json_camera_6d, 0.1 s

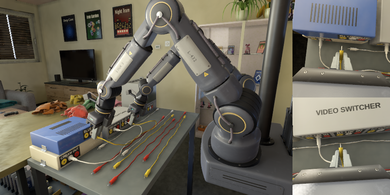R -79 136 960, -34 84 41, 49 -22 84, 11. L -210 157 727, -34 85 41, 47 -22 85, 10. Base. Camera 1180, -2 -97 -24
{"right": {"position": [-0.079, 0.136, 0.960], "rotation": [-0.802, -0.490, 0.343, 0.492, -0.216, 0.843], "gripper": 0.011}, "left": {"position": [-0.210, 0.157, 0.727], "rotation": [-0.812, -0.485, 0.324, 0.472, -0.222, 0.853], "gripper": 0.010}, "base": [0.000, 0.000, 0.000]}

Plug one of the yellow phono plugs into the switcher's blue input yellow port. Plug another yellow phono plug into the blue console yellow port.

{"right": {"position": [-0.094, 0.148, 0.972], "rotation": [-0.803, -0.494, 0.333, 0.483, -0.214, 0.849], "gripper": 0.000}, "left": {"position": [-0.221, 0.161, 0.734], "rotation": [-0.813, -0.485, 0.322, 0.471, -0.222, 0.854], "gripper": 0.000}, "base": [0.000, 0.000, 0.000]}
